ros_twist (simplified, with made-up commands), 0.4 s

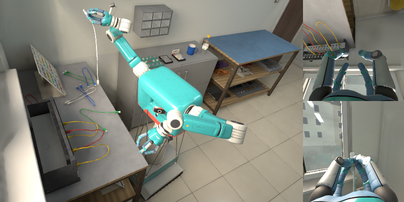R 377 -404 685, 83 -49 28, -19 -71 -68, 3, tips 0 -2 120, 6 0 122, 0 14 122, -16 0 122. L 480 293 323, 54 -21 -82, -31 85 -42, 36, tips 0 25 123, 25 0 123, 0 -25 123, -25 0 123. Base. Camera 934 720 1164, -55 -52 -66, -77 63 14

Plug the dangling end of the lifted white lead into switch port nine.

right_twist: {linear: {x: -0.007, y: -0.003, z: 0.001}, angular: {x: 0.00, y: 0.00, z: 0.00}}
right_gripper: {position: 0.000}
right_thumb: {thumb_x: 0.000, thumb_y: 0.000, thumb_z: 0.000}
right_index: {index_x: 0.000, index_y: 0.000, index_z: 0.000}
right_middle: {middle_x: 0.000, middle_y: 0.000, middle_z: 0.000}
right_ring: {ring_x: 0.000, ring_y: 0.000, ring_z: 0.000}
left_twist: {linear: {x: -0.001, y: -0.004, z: 0.002}, angular: {x: 0.00, y: 0.00, z: 0.00}}
left_gripper: {position: 0.037}
left_thumb: {thumb_x: 0.000, thumb_y: 0.000, thumb_z: 0.000}
left_index: {index_x: 0.000, index_y: 0.000, index_z: 0.000}
left_middle: {middle_x: 0.000, middle_y: 0.000, middle_z: 0.000}
left_ring: {ring_x: 0.000, ring_y: 0.000, ring_z: 0.000}
cmd_vel: {linear: {x: -0.012, y: 0.017}, angular: {z: -0.398}}
